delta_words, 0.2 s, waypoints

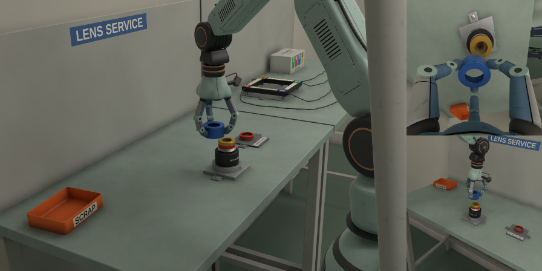R 19 455 1260, -1 100 1, 22 1 -97, 52, tips 0 -33 145, 29 17 145, -30 17 146. Base. Camera 590, -1 35 94, 100 2 0

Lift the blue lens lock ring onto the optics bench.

R left 42 down 23 near 16 ccw 4 close 15t500526490i467481482m535480480
